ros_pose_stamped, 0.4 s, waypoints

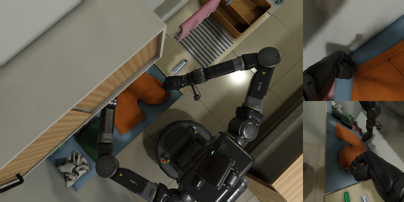R 428 -166 52, 9 11 -99, 60 79 14, 0, tips 17 46 120, 21 60 126, 4 57 125, -13 54 122, -28 54 109. L 694 99 21, 0 0 -100, -100 4 0, 0, tips 16 -46 122, 19 -57 126, 4 -53 124, -13 -49 121, -28 -51 110. Base. Camera 361 56 1179, 8 -9 -99, -71 -70 0
right_pose: {position: {x: 0.4281, y: -0.1661, z: 0.0524}, orientation: {x: 0.320, y: 0.945, z: 0.068, w: 0.022}}
right_gripper: {position: 0.0000}
right_thumb: {thumb_x: 0.0172, thumb_y: 0.0463, thumb_z: 0.1202}
right_index: {index_x: 0.0215, index_y: 0.0600, index_z: 0.1256}
right_middle: {middle_x: 0.0041, middle_y: 0.0573, middle_z: 0.1246}
right_ring: {ring_x: -0.0125, ring_y: 0.0535, ring_z: 0.1221}
right_little: {little_x: -0.0278, little_y: 0.0543, little_z: 0.1093}
left_pose: {position: {x: 0.6944, y: 0.0994, z: 0.0206}, orientation: {x: -0.693, y: 0.721, z: 0.000, w: 0.001}}
left_gripper: {position: 0.0000}
left_thumb: {thumb_x: 0.0161, thumb_y: -0.0464, thumb_z: 0.1218}
left_index: {index_x: 0.0193, index_y: -0.0574, index_z: 0.1262}
left_middle: {middle_x: 0.0043, middle_y: -0.0535, middle_z: 0.1242}
left_ring: {ring_x: -0.0126, ring_y: -0.0491, ring_z: 0.1215}
left_little: {little_x: -0.0279, little_y: -0.0513, little_z: 0.1096}
base: {forward: 0.0000, left: 0.0000, turn_left: 0.000}

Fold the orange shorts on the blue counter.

right_pose: {position: {x: 0.4282, y: -0.1656, z: 0.0521}, orientation: {x: 0.320, y: 0.945, z: 0.065, w: 0.019}}
right_thumb: {thumb_x: 0.0182, thumb_y: 0.0642, thumb_z: 0.1111}
right_index: {index_x: 0.0196, index_y: 0.0419, index_z: 0.1184}
right_middle: {middle_x: 0.0048, middle_y: 0.0515, middle_z: 0.1212}
right_ring: {ring_x: -0.0124, ring_y: 0.0538, ring_z: 0.1213}
right_little: {little_x: -0.0277, little_y: 0.0547, little_z: 0.1093}
left_gripper: {position: 0.0162}
left_thumb: {thumb_x: 0.0151, thumb_y: -0.0297, thumb_z: 0.1243}
left_index: {index_x: 0.0215, index_y: -0.0625, index_z: 0.1253}
left_middle: {middle_x: 0.0040, middle_y: -0.0627, middle_z: 0.1249}
left_ring: {ring_x: -0.0121, ring_y: -0.0608, ring_z: 0.1213}
left_little: {little_x: -0.0279, little_y: -0.0641, little_z: 0.1096}
base: {forward: 0.0002, left: 0.0000, turn_left: 0.000}
